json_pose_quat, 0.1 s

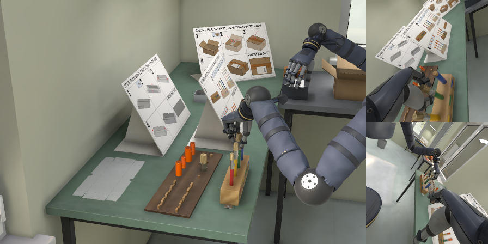R 370 -301 1023, 6 20 -98, 28 94 21, 96, tips 15 -12 123, 21 106 124, 4 106 125, -13 107 122, -28 104 102. L 506 102 942, 4 -5 -100, -71 70 -6, 21, tips 15 -28 124, 24 -65 126, 5 -64 124, -10 -42 58, -22 -41 53. Base. Camera 175 1544 1618, 31 -87 -38, -94 -34 0
{"right": {"position": [0.370, -0.301, 1.023], "rotation": [0.017, 0.142, 0.984, 0.102], "gripper": 0.096, "thumb": [0.015, -0.012, 0.123], "index": [0.021, 0.106, 0.124], "middle": [0.004, 0.106, 0.125], "ring": [-0.013, 0.107, 0.122], "little": [-0.028, 0.104, 0.102]}, "left": {"position": [0.506, 0.102, 0.942], "rotation": [0.008, -0.383, 0.923, -0.030], "gripper": 0.021, "thumb": [0.015, -0.028, 0.124], "index": [0.024, -0.065, 0.126], "middle": [0.005, -0.064, 0.124], "ring": [-0.010, -0.042, 0.058], "little": [-0.022, -0.041, 0.053]}, "base": [0.000, 0.000, 0.000]}

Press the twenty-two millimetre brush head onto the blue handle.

{"left": {"position": [0.506, 0.102, 0.943], "gripper": 0.024, "thumb": [0.015, -0.026, 0.124], "index": [0.024, -0.067, 0.126], "middle": [0.006, -0.067, 0.126], "ring": [-0.010, -0.041, 0.063], "little": [-0.022, -0.040, 0.057]}}
